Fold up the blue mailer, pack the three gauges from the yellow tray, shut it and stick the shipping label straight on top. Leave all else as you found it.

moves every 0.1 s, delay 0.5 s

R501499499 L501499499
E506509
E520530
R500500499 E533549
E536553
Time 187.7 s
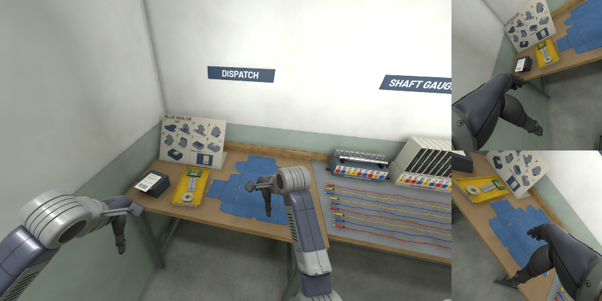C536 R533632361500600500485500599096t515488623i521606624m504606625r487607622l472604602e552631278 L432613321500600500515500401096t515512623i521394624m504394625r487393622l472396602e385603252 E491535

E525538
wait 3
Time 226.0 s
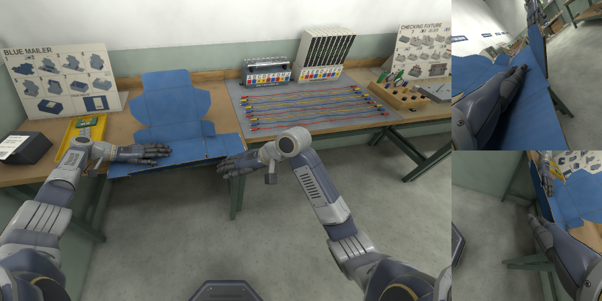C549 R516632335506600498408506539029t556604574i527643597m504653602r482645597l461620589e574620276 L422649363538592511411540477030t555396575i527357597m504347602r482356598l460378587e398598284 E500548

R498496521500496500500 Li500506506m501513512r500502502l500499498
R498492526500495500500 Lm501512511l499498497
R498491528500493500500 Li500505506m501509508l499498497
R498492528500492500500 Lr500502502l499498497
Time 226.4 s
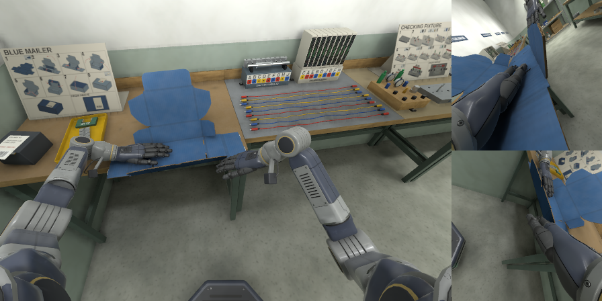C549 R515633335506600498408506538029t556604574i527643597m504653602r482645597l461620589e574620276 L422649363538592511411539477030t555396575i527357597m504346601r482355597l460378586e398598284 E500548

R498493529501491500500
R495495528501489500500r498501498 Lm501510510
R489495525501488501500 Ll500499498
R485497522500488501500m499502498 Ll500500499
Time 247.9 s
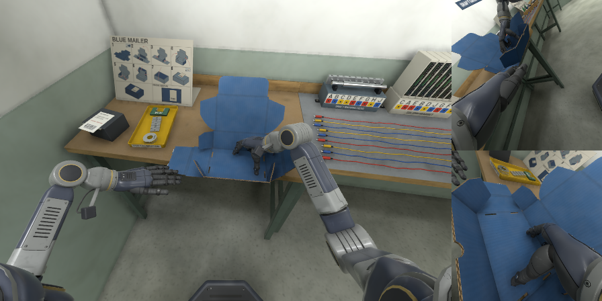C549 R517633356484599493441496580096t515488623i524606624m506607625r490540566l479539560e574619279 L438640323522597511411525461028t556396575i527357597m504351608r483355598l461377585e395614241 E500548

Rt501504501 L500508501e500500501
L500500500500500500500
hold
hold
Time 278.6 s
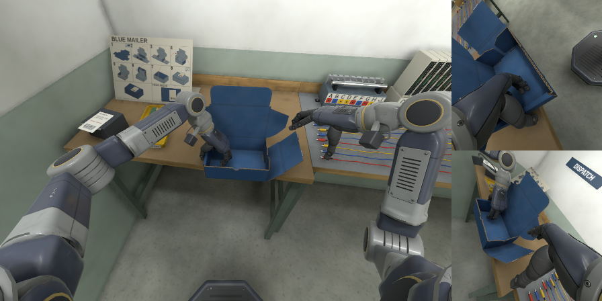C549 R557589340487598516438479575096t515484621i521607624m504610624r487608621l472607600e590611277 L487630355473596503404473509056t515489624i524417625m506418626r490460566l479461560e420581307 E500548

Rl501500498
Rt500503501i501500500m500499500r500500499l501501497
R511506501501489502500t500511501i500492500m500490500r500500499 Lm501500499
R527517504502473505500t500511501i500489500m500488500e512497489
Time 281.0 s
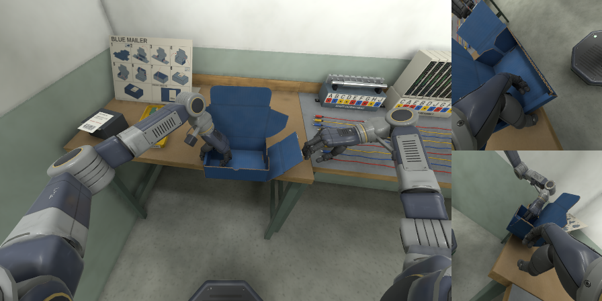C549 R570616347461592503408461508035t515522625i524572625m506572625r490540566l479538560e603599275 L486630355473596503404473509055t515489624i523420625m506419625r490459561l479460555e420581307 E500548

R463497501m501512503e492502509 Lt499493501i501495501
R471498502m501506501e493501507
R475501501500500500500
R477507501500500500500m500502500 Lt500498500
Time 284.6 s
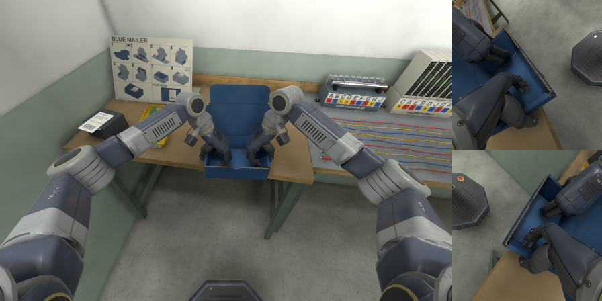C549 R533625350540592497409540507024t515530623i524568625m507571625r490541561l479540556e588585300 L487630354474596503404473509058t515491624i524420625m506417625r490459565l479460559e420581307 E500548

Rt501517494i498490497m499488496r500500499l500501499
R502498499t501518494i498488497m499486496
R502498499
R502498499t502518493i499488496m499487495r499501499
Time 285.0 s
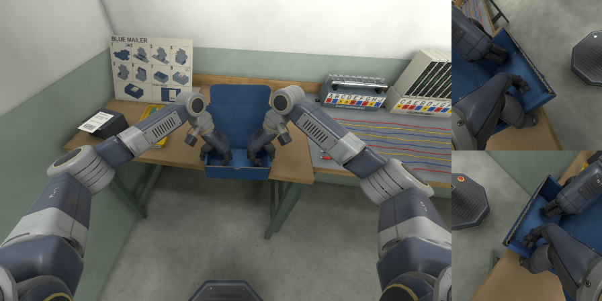C549 R533624350539592497408540507022t515531623i524567625m506570625r490541560l478540555e589585300 L487630354474596503404473509058t515491624i523419625m506418625r490459565l479460559e420581307 E500548

Rt502519493i499488496m499487495l500500499
R501498500t502518493i499489496
Rt502519492i498489496m500488495r500500499
Rt502521491i498487496m500487494
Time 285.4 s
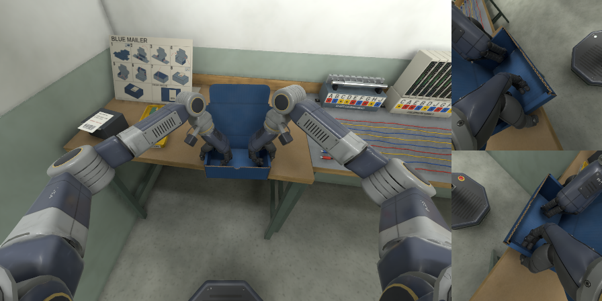C549 R534624350540592497409540507013t515536622i523563625m506565624r490542559l478541554e589584300 L487630354474596503404473509058t515491624i523419625m506418625r490459565l479460559e420581307 E500548

R501499499t502522491m499486494
Rt503523490i498485495m499485494r500500499
R501499499t503524489i498484494m499484493l501501499
Rt503525487m499483492
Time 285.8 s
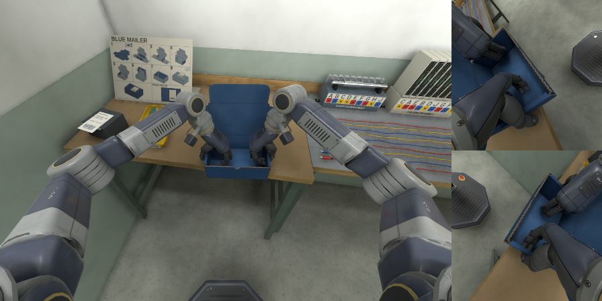C549 R535624350540592497409540507007t515539622i523560624m506562624r490542558l478541553e589584299 L487630355474596503404474509058t515491624i523419625m506418625r490459565l479460559e420581307 E500548

R501499501500499499500t501515494i499491497m499491496
R499499503500498499500t500501500i500499500m500499500l500499501
R498498505500498500500t500499500i500502500m500502500
R499497505500498501500t500498500i499503500m500503500
R500496503500498503500t500497500i499503500m500504500
R501497501501499503500t500491500i500507500m500507500r500500502l500500501
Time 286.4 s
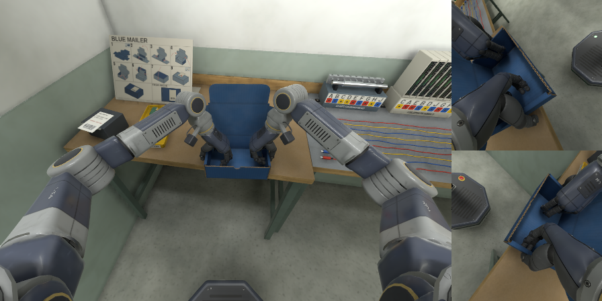C549 R535624350540592497409540507006t515539622i523560625m506562624r490542557l479542552e590584299 L487630355474596503404474509058t515491624i523419625m506418625r490459565l479460559e420581307 E500548

R503498499501500503500t500479501i501515501m500515501l500500502
R503498499500500503500t500478501i501517500m500516500r500498506l501498503
R503499499500500504500m501511500l501498503
R503499499500500504500r500499505l501499503
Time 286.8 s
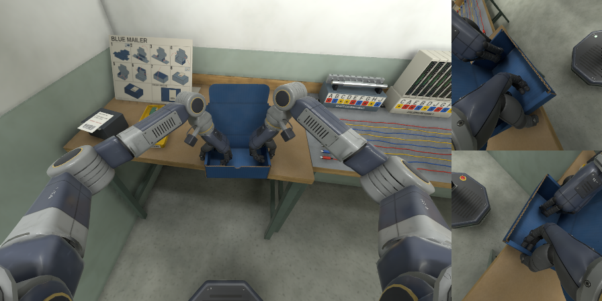C549 R534623353539592498408539504013t515536623i523563625m506564624r490542557l478541553e588583300 L487630355473596503404473509058t515491624i523419625m506418625r490459565l479460559e420581307 E500548

R504498499500500503500r500500502
R503498499500500503500r500500502l500500502
R503499499500500504500
R503499499500500504500l500500502
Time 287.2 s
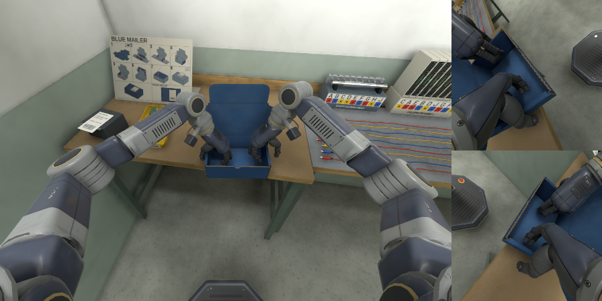C549 R535622353534594499406534504050t515515624i524580625m506580625r490541562l478539555e590584299 L487630355473596503404473509058t515491624i523419625m506418625r490459565l479460559e420581307 E500548

R503499499500500503500
R503499499500500503500
R504499499500500503500
R504499499500500504500
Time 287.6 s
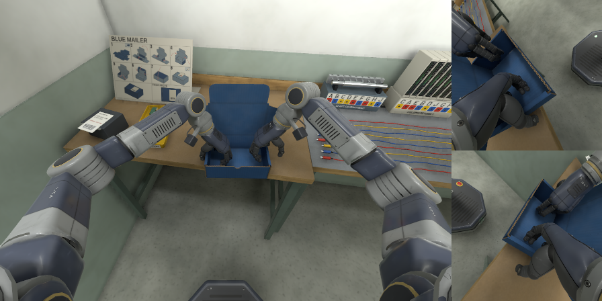C549 R537622353528596499404529504056t515511624i524583625m507583625r490540565l479539558e591585297 L487630355473596503404473509058t515491624i523419625m506418625r490459565l479460559e420581307 E500548

R503499499500500504500
R503499499500500503500
R503501499501500502500
R502506499
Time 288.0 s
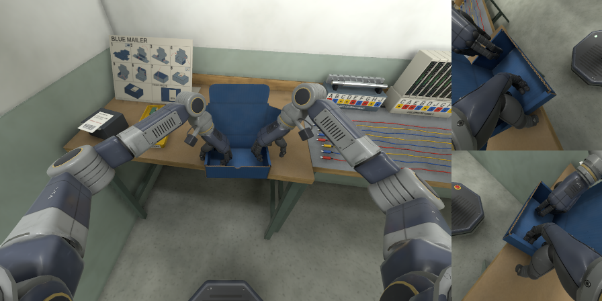C549 R538622353523597499403523504056t515511624i524583625m507583625r490540566l478539560e593587295 L487630355473596503404473509058t515491624i523419625m506418625r490459565l479460559e420581307 E500548

R501510499500500501500
R501510499
R501513499
R502516499r500500502
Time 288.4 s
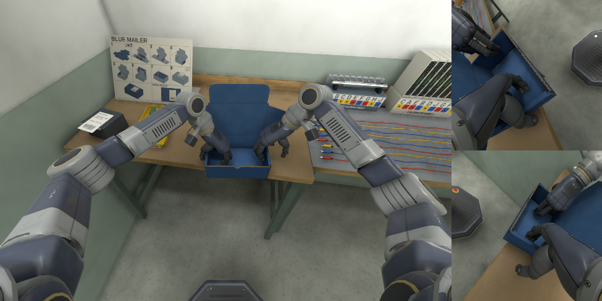C549 R540621353518598499402518504056t515511624i524583625m507583625r490540566l478539560e594589294 L487630355473596503404473509058t515491624i523419625m506418625r490459565l479460559e420581307 E500548

R503517499r500501502e499502499
R503517498r500501503 Lt500498500i501500501
Li501499501
Li501500500
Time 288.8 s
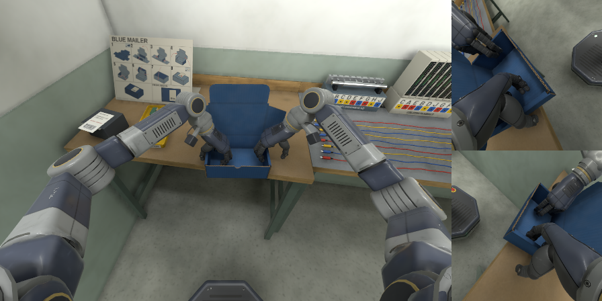C549 R540623353516599501401516504056t515511624i524583625m507583625r490540565l478539560e594591293 L487630355473596503404473509058t515491624i523418625m506418625r490459565l479460559e420581308 E500548

Rr499501504 Lm500501500
R503511498 L500501500500500501500
R502500498r499501505 L501496500500499501500
R495493499495500496500 L503491501500498501500
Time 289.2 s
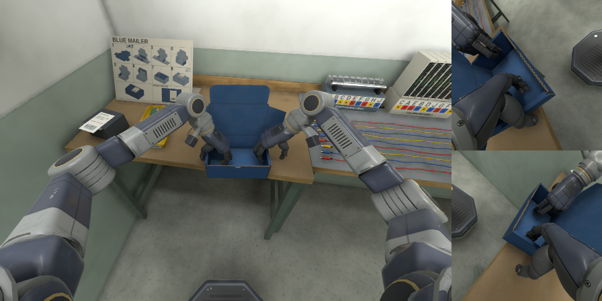C549 R539624354514599504401514504056t515511624i524583625m507583625r491539563l478539560e595592292 L487631355473596503404473509057t515490624i523419625m506418625r490459565l479460559e420582308 E500548

R481492499497500495500r500502504 L504486500500497501500i500498500m500499500r500501501l500501501
R472495498499500494500r500501500 L504485498
R472501498500500492500r500500498 L503486497500498500500
R479504501500501492500r500500498 L503490501
R490503506r500499498e490491511 L502495508
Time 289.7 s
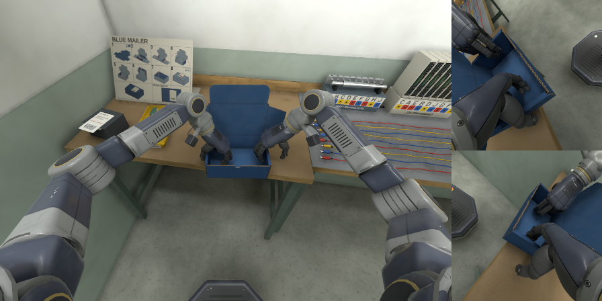C549 R540624353515599502401515504056t515511624i524583625m507583625r490540566l478539560e595591292 L487630355473596502404473508056t515490624i524419625m506418625r490459565l479460559e420581308 E500548

R499502511500501499500 L502499513500502500500
R502500514500502500500 L504500516t500499500
R502500516500503501500 L504499519501503500500
R502499517500503501500t500503501 L503499521501503500500t500498500
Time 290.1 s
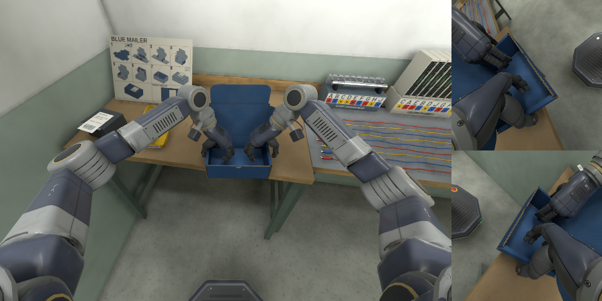C549 R530622353524597499403524504056t515511624i524583625m507583625r490541568l478539560e589588298 L489624354472596501404472505057t515489624i524417625m506418625r490460566l479461560e421579308 E500548

R502499517500503500500 L503499521500503500500t500497500e523488507
R503500518500503500500t500504500 L503500522500503500500
R502500517501503500500t499504500 L503499522501503500500t500496500
R502500516501503500500t499504500 L504499520501503500500
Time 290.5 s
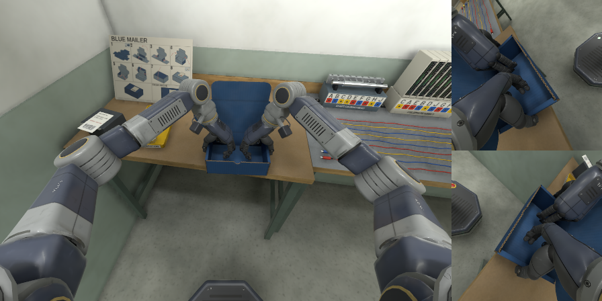C549 R528623357528596498404528506059t515509624i524583625m507583625r490540566l478539560e585584301 L490623360472596501404472506059t515491624i524417625m506418625r490460566l479461560e425577310 E500548

R502499515 L503499517501503500500
R501499512500502500500 L503499514t501496500
R500500508t499504500 L502499509500502500500t501495500
hold
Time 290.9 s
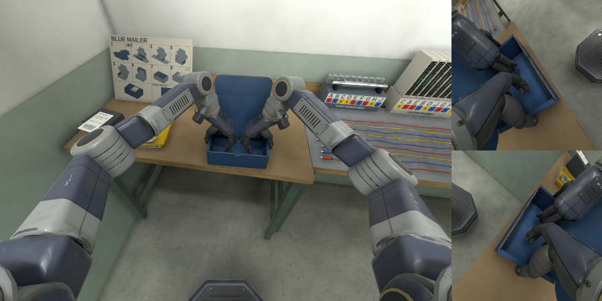C549 R530623365527596496404527511058t516509625i524583625m507583625r490540566l478539560e582582304 L491623370472596502404472511059t515491624i524417625m506418625r490460566l479461560e435572313 E500548

L500499498t500495500
hold
Lt500494500
R503498499t499505499 L496498498
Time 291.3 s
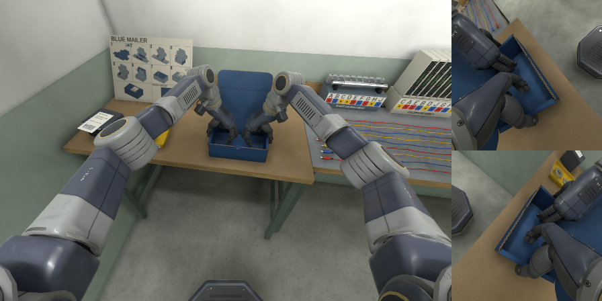C549 R531623372527596495405527514058t515510625i524583625m507583625r490540566l478539560e577579307 L492623378473596504405472514059t515491624i524417625m506418625r490460566l479461560e448567315 E500548

R512494498 L488496500
R519482497501500504500 L482487501500499497500i500500501
R521463496502500512500t501499500e522492492 L481469501499499491500t499501500
R521459495503501514500t501497500 L483463497499498488500t499503500
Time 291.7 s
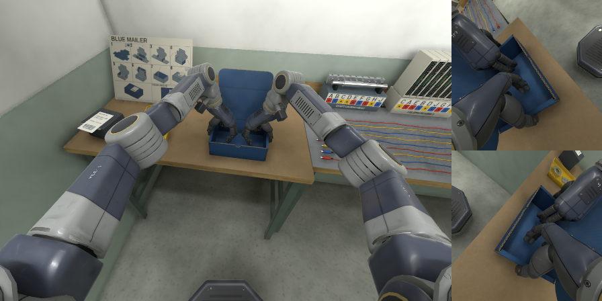C549 R531623373527596495405527515058t515510625i524583625m507583625r490540566l478539560e577578308 L492623380473596504405473515058t515490624i524417625m506418625r490460566l479461560e453565315 E500548

R521474493502504509500t501496500 L488475489500494491500t500504500
R521489493501505504500 L490487484500491494500
R521494493501505503500 L491491484500490495500e461511492
R521494493501505503500 L492491485501490496500
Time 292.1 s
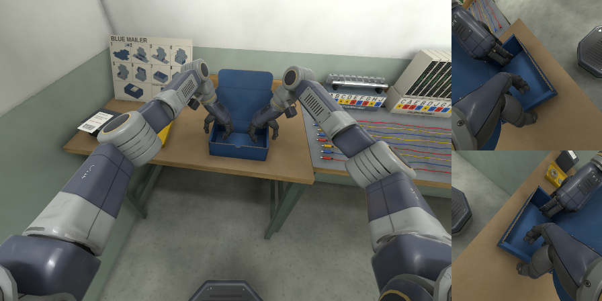C549 R536618373522598496404522515053t514515624i524583625m507583625r490540566l478539560e580578306 L487619381476597504404476515053t516485624i524417625m506417625r490460566l479461560e450565315 E500548

R523494493501505503500 L493491483501489496500
R529494491501507503500 L491492476501485496500
R535494489501509503500 L489493469502480496500
R539494488502510504500e521505479 L488494465502477496500
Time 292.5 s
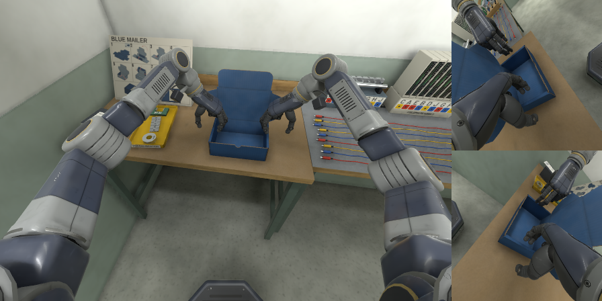C549 R546608371509600499403509521057t515511624i524583625m507583625r490540566l478539560e590577301 L483609377489599502401489505057t515489624i524417626m506417625r490460566l479461560e433567314 E500548

R544493487502511504500e522504475 L487493460502474495500
R551493485502513505500e521506473 L487492455502471494500
R556492483502514505500e519507471 L486491450503468494500
R560491482503515505500e518505471 L485491447503466494500
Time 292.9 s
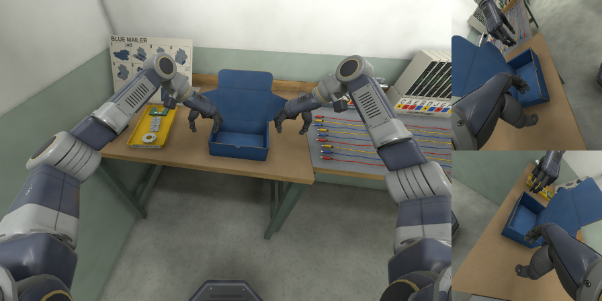C549 R557605368504600500405504530057t515511624i524583625m507583625r490540566l478539560e597580295 L479606369494600503401494484057t515489624i524417626m506417625r490460566l479461560e416572307 E500548

R561491482503515506500e516502472 L484491445503465494500
R562491482503515506500e514500475 L483491444503464494500
R548493486502512504500 L487493457502472495500
R522497493 L494496480500486497500
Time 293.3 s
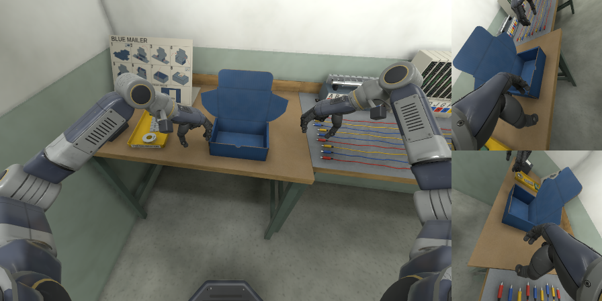C549 R578602362498600503412496547057t515511624i524583625m507583625r490540566l478539560e607583284 L474603351500600506416503446057t515489624i524417626m506417625r490460566l479461560e397580293 E500548

hold
R498500502
hold
hold
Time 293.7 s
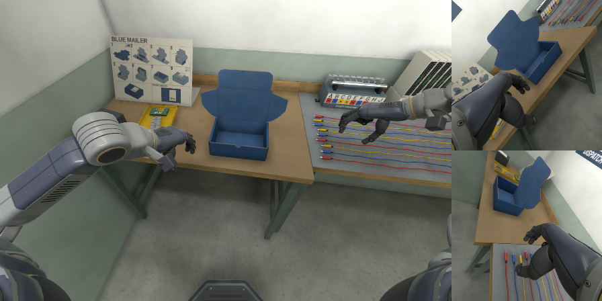C549 R604599355490599509426486565057t515511624i524583625m507583625r490540566l478539560e614585271 L467599329505599513455514412057t515489624i524417626m506417625r490460566l479461560e385585277 E500548

R499499497500501500500
L500500498
L499500498
hold
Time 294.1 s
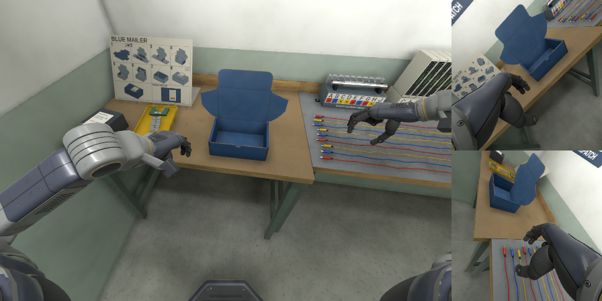C549 R607598355490599509427486567057t515511624i524583625m507583625r490540566l478539560e615584269 L466598327506599513462514409057t515489624i524417626m506417625r490460566l479461560e385585275 E500548

hold
hold
Le506511501
Le515526502
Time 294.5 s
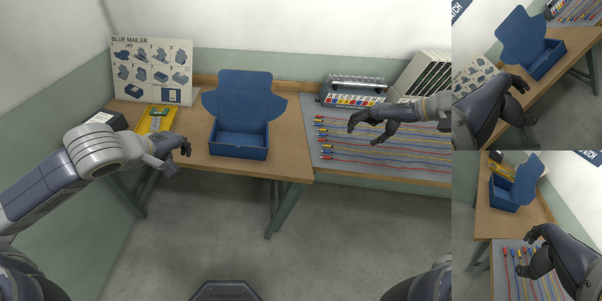C549 R607598355490599509428486568057t515511624i524583625m507583625r490540566l478539560e615585269 L466598327505599513462514409057t515489624i524417626m506417625r490460566l479461560e385585276 E500548

Le523535503
Le526535504
Le528533503
Le529530503
Le529527502
